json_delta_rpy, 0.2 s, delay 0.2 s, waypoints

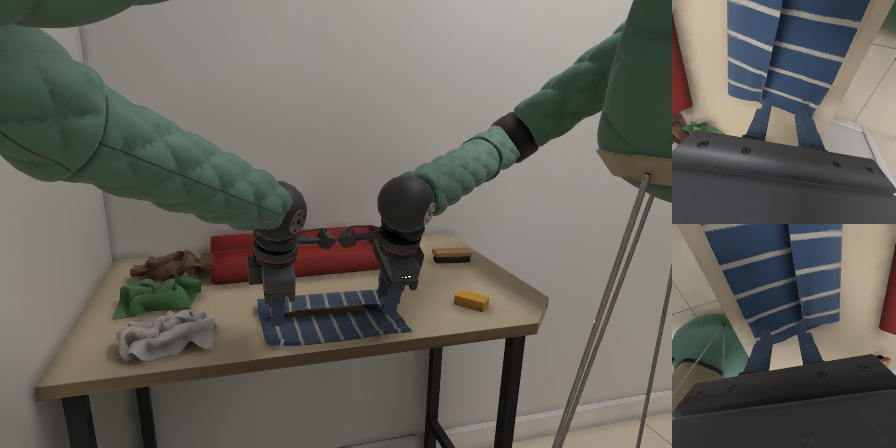R 478 124 51, 31 -16 -94, 83 -44 35, 34. L 574 299 51, 32 -16 -93, -83 43 -36, 34. Base. Camera -55 697 417, 73 -62 -28, -65 -76 0

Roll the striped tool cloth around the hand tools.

{"right": {"position": {"x": -10.6, "y": 5.3, "z": -6.5}, "rotation": {"roll": 4.1, "pitch": 7.8, "yaw": 0.2}}, "left": {"position": {"x": -12.7, "y": 6.1, "z": -7.2}, "rotation": {"roll": 4.2, "pitch": 7.5, "yaw": 0.3}}, "base": {"forward": -0.2, "left": 0.0, "turn_left": 0.0}}
